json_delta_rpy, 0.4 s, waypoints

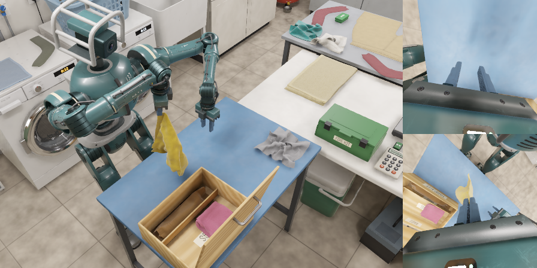R 340 21 1189, -20 1 -98, -78 60 16, 3. L 350 279 919, 1 -6 -100, 100 -1 1, 38. Base. Camera 1146 -596 2084, -48 50 -72, 75 66 -4

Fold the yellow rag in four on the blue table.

{"right": {"position": {"x": -2.9, "y": 18.2, "z": 2.1}, "rotation": {"roll": -2.6, "pitch": 0.5, "yaw": -12.5}, "grip": 0.05}}
